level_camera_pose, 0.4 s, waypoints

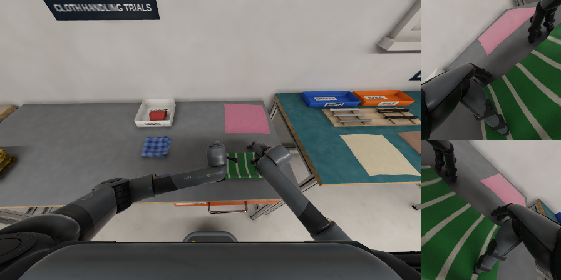R 232 647 383, 0 100 1, -8 -1 100, 96, tips 17 -19 119, 30 113 120, 6 115 121, -17 101 121. L 44 647 391, 0 100 2, -5 2 -100, 96, tips 18 20 119, 29 -109 122, 6 -110 123, -18 -102 121. Base. Head 0 52. Camera 1460, 0 79 62, 100 0 0
R558662346500600501492499600096t500500500i500500500m500500500r500500500 L511662348500600502495502400096t500500500i500500500m500500500r500500500 B500500500 E500500

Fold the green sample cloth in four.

R558663347500600503492497600096t499503502i499494503m500493503r499506500 L511663349500600503494503400096t499495502i500502501m500503502r500496500
